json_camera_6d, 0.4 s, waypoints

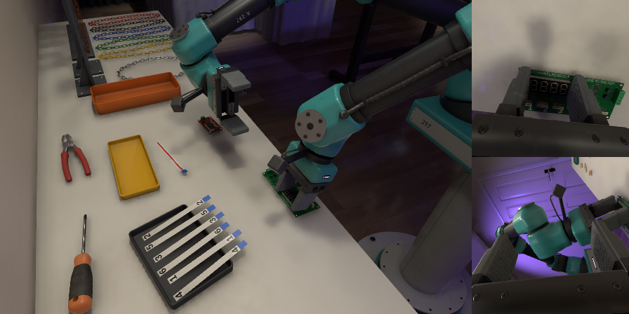R 6 -98 642, 45 59 -67, -1 75 66, 94. L 117 77 659, -31 80 50, -43 -59 68, 49. Camera 517, 1 -75 -66
{"right": {"position": [0.006, -0.098, 0.642], "rotation": [-0.893, 0.294, -0.342, -0.008, 0.749, 0.663], "gripper": 0.094}, "left": {"position": [0.117, 0.077, 0.659], "rotation": [-0.847, 0.003, -0.532, -0.429, -0.594, 0.680], "gripper": 0.049}}

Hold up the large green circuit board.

{"right": {"position": [0.006, -0.098, 0.642], "rotation": [-0.895, 0.289, -0.340, -0.008, 0.752, 0.659], "gripper": 0.094}, "left": {"position": [0.117, 0.079, 0.659], "rotation": [-0.847, 0.004, -0.531, -0.428, -0.597, 0.679], "gripper": 0.062}}
